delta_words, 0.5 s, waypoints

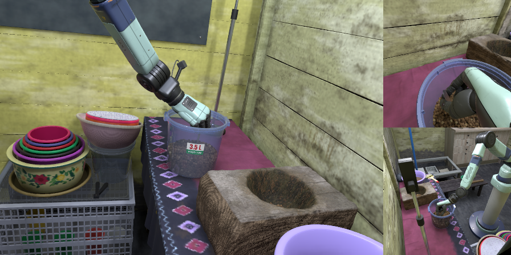R 79 370 934, 29 83 48, 86 0 -51, 0, tips 15 38 124, 16 53 125, 6 44 71, -10 41 63, -21 39 57. Camera 493, 4 37 93, 99 -12 0

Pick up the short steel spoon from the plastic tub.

R left 24 up 9 near 41 tipnear 10 tipleft 6 open 1t500501499i500498499m500500500r500500500l500500499
